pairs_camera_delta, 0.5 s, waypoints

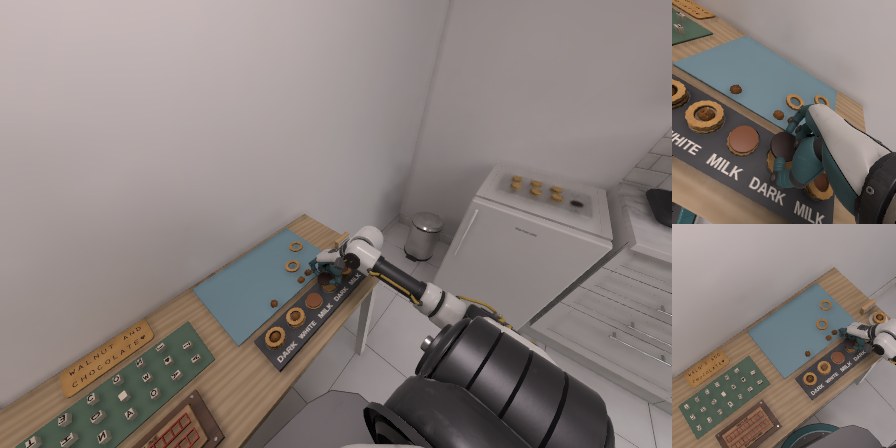R -38 183 729, -14 87 48, -82 -37 43, 27, tips 16 18 107, 17 76 108, 7 45 65, -10 42 57, -22 42 52. Base. Camera 661, 0 -76 -65

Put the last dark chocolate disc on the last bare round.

position x=+14 y=+23 z=+20 rotation rx=-0.1 ry=+0.1 rz=+0.0 grip=-15 thumb thumb_x=+0 thumb_y=+4 thumb_z=-1 index index_x=+0 index_y=-3 index_z=-1 middle middle_x=+0 middle_y=+0 middle_z=+0 ring ring_x=+1 ring_y=+0 ring_z=+1 little little_x=+1 little_y=+0 little_z=+0 | base forward=+0 left=+0 turn_left=+0.0
